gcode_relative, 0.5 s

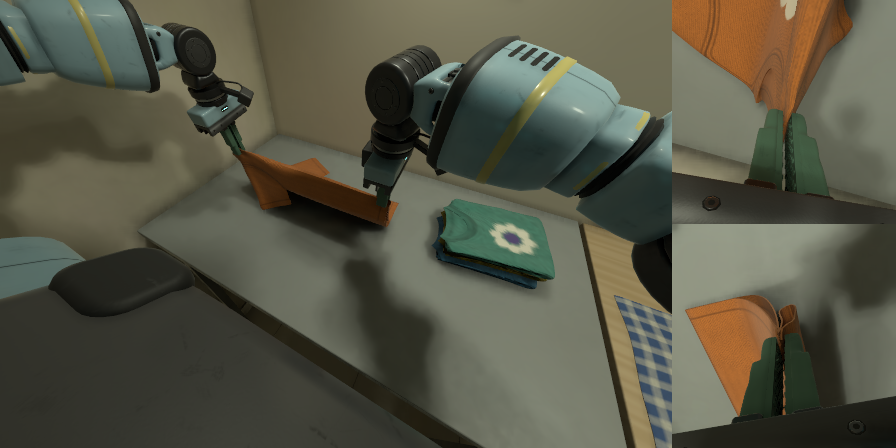R 538 113 950, 13 0 -99, -99 0 -13, 4. L 539 507 950, 13 -1 -99, -99 0 -13, 5. Base. Head 29 49. Camera 201 37 1253, 58 32 -75, 48 -88 0

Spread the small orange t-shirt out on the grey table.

T1 G91 G1 X20.8 Y-4.6 Z30.4 A0.2 B-3.5 C0.0 S6.3
T2 G91 G1 X20.6 Y-4.5 Z31.1 A0.0 B-3.7 C0.0 S6.7
